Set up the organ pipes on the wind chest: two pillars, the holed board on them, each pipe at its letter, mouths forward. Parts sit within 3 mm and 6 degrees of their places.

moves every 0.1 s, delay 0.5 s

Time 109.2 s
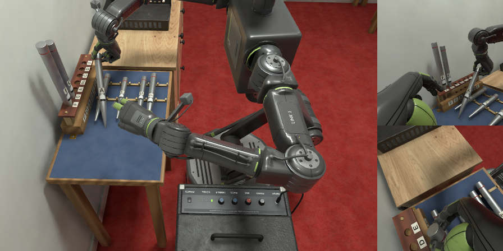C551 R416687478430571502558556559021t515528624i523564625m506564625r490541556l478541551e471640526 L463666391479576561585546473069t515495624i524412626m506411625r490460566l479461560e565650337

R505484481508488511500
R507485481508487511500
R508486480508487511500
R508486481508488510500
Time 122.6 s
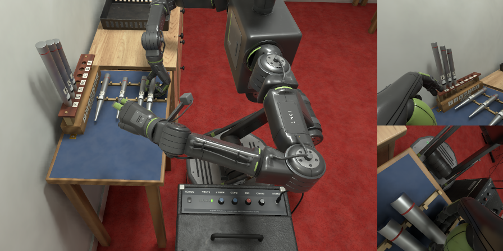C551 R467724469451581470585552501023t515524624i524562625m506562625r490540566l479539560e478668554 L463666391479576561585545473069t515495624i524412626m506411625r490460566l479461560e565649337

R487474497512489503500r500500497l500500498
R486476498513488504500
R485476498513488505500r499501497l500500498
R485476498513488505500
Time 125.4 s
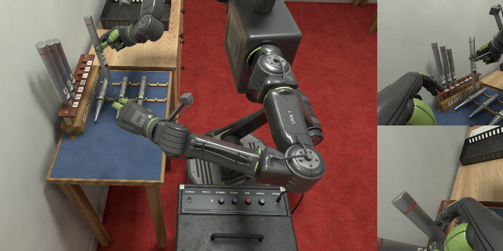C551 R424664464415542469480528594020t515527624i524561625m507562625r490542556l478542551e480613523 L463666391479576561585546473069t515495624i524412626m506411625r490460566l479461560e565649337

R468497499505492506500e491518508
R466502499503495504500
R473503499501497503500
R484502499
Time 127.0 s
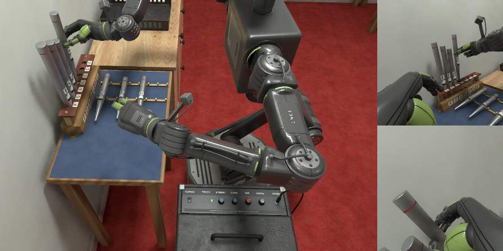C551 R398658461419531450447499585020t516527624i523561625m505561625r490543556l478542551e477618528 L463666391479576561585546473069t515495624i524412626m506411625r490460566l479461560e565649337

hold
hold
hold
hold
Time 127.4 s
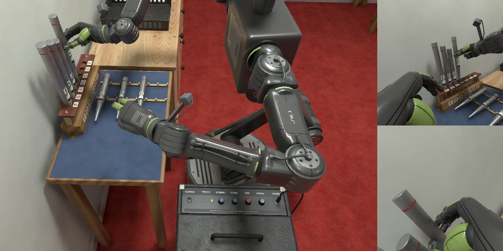C551 R398660461418532452450500586020t517527624i524562626m505561625r490543556l478542551e477619527 L463666391479576561585546473069t515495624i524412626m506411625r490460566l479461560e565649337

Rt499521493
hold
hold
hold
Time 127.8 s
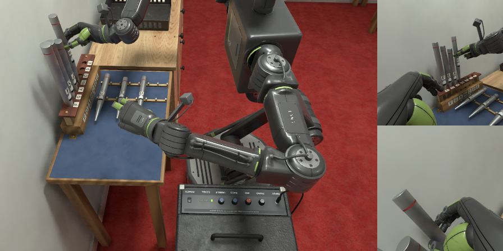C551 R398660461418532453450500586020t517527624i524562626m505561625r490543556l478542551e477619527 L463666391479576561585546473069t515495624i524412626m506411625r490460566l479461560e565649337

hold
Rt498521493
hold
hold
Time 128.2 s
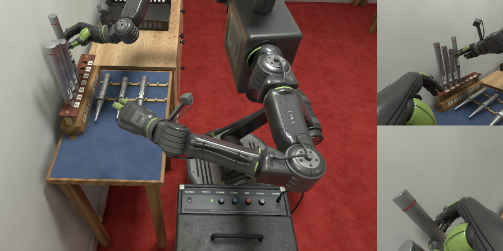C551 R398660461418533452450500586020t517527624i524562626m505561625r490543556l478542551e477619527 L463666391479576561585546473069t515495624i524412626m506411625r490460566l479461560e565649337

hold
L495495505504498499500t500493500i500505500m500506500
L487492510509495499500t500487500i500511500m500512500
L480489513513493499500i500511500m500512500
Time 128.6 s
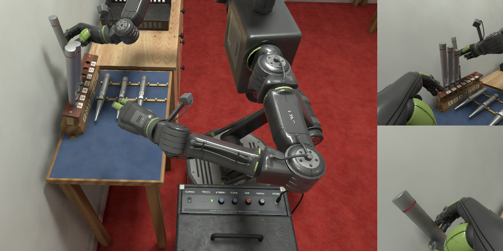C551 R398661461419533452450500586020t515527624i523561625m505561625r490543556l478542551e477620527 L463666391479576561585545473069t515495624i524412626m506411625r490460566l479461560e565649337

L477488515515492498500t500490500i500511500m500511500
L477487516516491498500t501491499i500505499m500505499r500500499l500500499
L477487517517491498500t500499500i500504500m500503500r500500501l501500500
L477487517517492499500t500498500i500503500m500503500r500500501
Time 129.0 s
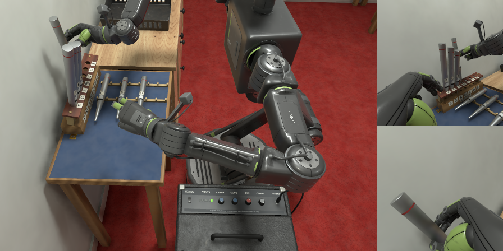C551 R398661461419533452449500586020t514527624i523561625m505562625r490543556l478542551e477620527 L462666392478575563585546475066t515494624i524412626m506412625r490460566l479461560e564649337

L477488517516492499500t501485497i499510499m500510498r500500498l500499498
L477487517516491498500t500501500i500501500m500501500r499500500l500499500
L477487517516491498500t500503500i500498500m500497500r500500501l500500501
L477486518516491499500r500500501l500501501
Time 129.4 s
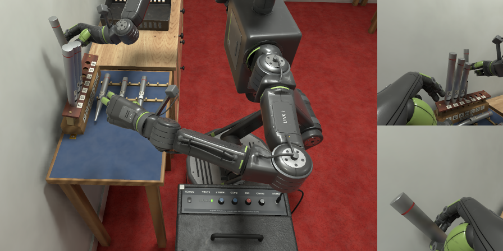C551 R398661461419533452450500586020t514527624i523561625m505562625r490543556l478542551e477620527 L452661398472560575589546495039t515480624i524426625m506426625r490460566l478461560e557649337

L477487518517491499500e474488507
L477487518517492498500e473488508
L477487517516492498500
L477488517516491498500
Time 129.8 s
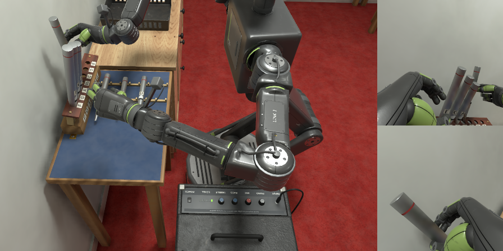C551 R398661461418533452450500586020t514527624i523561625m505562625r490543556l478542551e477619527 L439654406463538585589541521027t515473623i523431625m506432625r490460565l479460559e545648338

L479487517515491499500
L483490514512493499500
L489493510508496499500
L495495505504498500500
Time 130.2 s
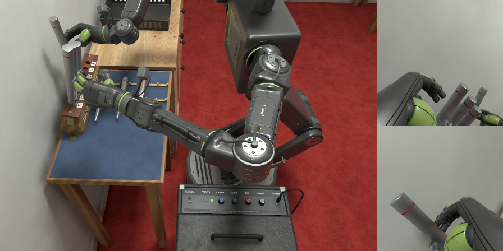C551 R398661461418533452450500586020t514527624i523561625m505562625r490543556l478542551e477619527 L428648414453517587586530541036t515479624i523428625m506427625r490460566l478461559e533643342

Rt502521494m501490496 L500497502502499500500
hold
hold
hold
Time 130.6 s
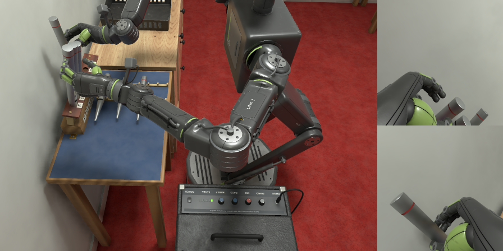C551 R398661461418533452450500586020t514527624i523561625m505562625r490543556l478542551e477619527 L420643420444502583582519554036t515479624i523428625m506427625r490460566l478461559e524642346

L496498508
L493497515499499501500
L493498515
L494499512
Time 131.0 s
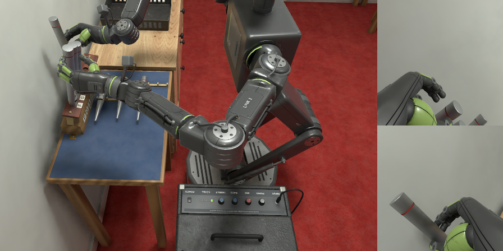C551 R398661461419533452450500586020t514527624i523561625m506562625r490543556l478542551e477619527 L418642421443499582581516557036t515479624i523428625m506427625r490460566l478461559e522642347

L495498510
L496498508
L498499506
L500499503
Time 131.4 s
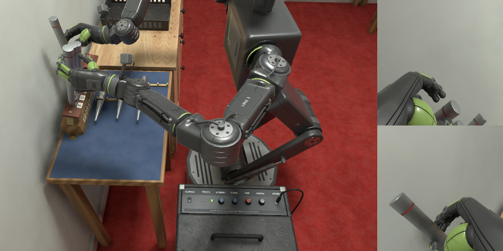C551 R398661461419533452450500586020t514527624i523561625m507562625r490543556l478542551e477619527 L416642423442499582580517557036t515479624i523428625m506427625r490460566l478461559e519641349

hold
hold
hold
hold
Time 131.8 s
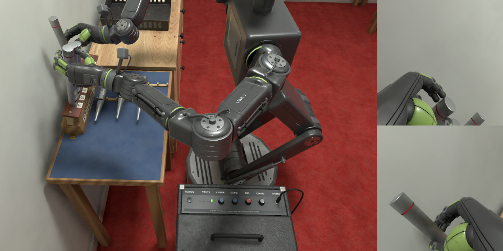C551 R398661461419533452450500586020t515527624i523561625m507562625r490543556l478542551e477619527 L414642428442499581580517557036t515479624i523428625m506427625r490460566l478461559e515640352

Lt500496500i500504500m500504500
hold
Li500504500m500504500
Lt500497500i500504500m500504500
Li500504500m500504500
Rt503522494m499490496 Lt500502500i500505500m500504500
Lt500496499i500501499m500501499
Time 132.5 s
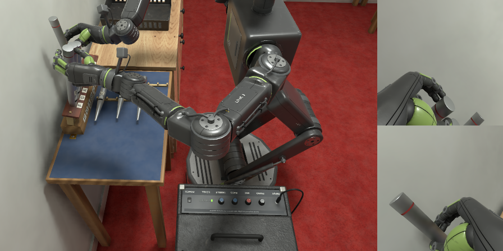C551 R398661461419533452450500586020t515527624i523561625m507562625r490543556l478542551e477619527 L413642428442499581580517557035t515478624i523429625m506428625r490460566l478461559e515640352

Lt501487497i499504498m500504498r500500498l501499498
Lt502478494i499507497m500506497r500500497
Li499509498m500508497r500500497l501499497
R501498501 Li499510498m500509497r500500497
R501494501 L499498502500500499500r500500497l500500498
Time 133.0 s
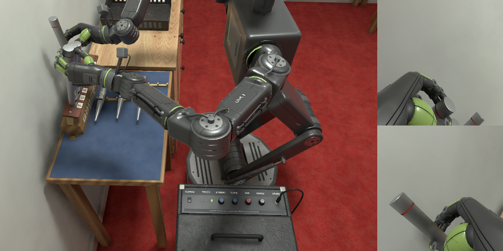C551 R398661461419533452450500586020t515527624i523561625m506562625r490543556l478542551e477619527 L413642428442499581580517557028t515477624i524435626m506434625r490460566l478461559e515640352

R502490501 L496497502501500498500r500500497l500500498
R502489502499501501500 L494497502501500498500r500500497l500500498
R501490503499502502500 L494497502500500497500e495489506
R501491504499502504500 L492497503499500496500r500499497l500499498e494477510
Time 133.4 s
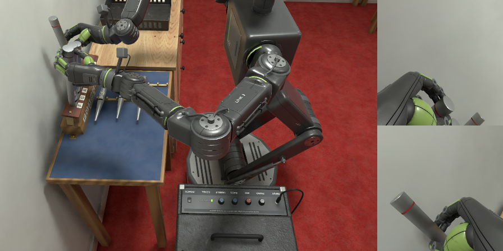C551 R398661461418533452450500586020t515527624i524561625m506562625r490543556l478542551e477619527 L413642428442499581580517557024t515473623i524434625m506433625r490460563l479460557e515640352

R502492505499502505500 L489497503499500496500e493468514
R501495504499502503500 L488497503499500495500e493467517
L488497502499500495500r500499499l500499498e494469518
R501499501 L488497501499500495500e494473518
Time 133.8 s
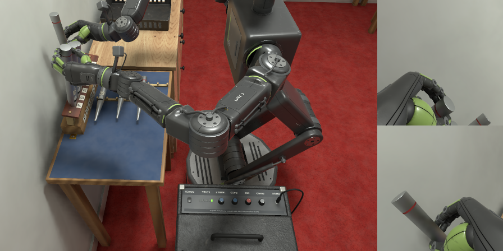C551 R398658462418532453450500587020t515527624i523561625m506562625r490543556l478542551e477618527 L411642428442500582581514557024t515473623i524434625m507434625r490460560l479460554e514639353

L488497501499500495500e494476518
L489497502499500495500r499499499e494482517
L491497502499500496500e495487514
L493498502500500497500e495490512
